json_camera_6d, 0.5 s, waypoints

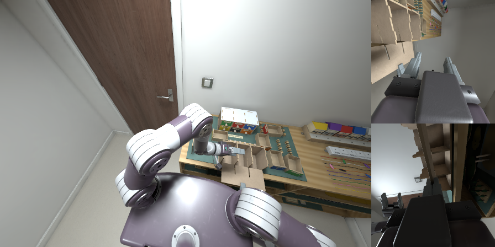R 368 399 798, 19 -80 58, 0 59 81, 5. L 287 161 682, 95 18 25, 30 -35 -89, 60. Base. Camera 965, 0 -59 -81
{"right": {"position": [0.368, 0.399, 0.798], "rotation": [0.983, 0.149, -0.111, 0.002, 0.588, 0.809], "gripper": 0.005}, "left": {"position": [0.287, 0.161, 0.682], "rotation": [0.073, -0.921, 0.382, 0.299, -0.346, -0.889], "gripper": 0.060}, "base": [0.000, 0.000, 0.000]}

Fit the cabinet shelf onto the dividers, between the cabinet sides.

{"right": {"position": [0.371, 0.391, 0.806], "rotation": [0.983, 0.149, -0.111, 0.003, 0.585, 0.811], "gripper": 0.000}, "left": {"position": [0.288, 0.161, 0.682], "rotation": [0.073, -0.921, 0.383, 0.299, -0.346, -0.889], "gripper": 0.060}, "base": [0.000, 0.000, 0.000]}
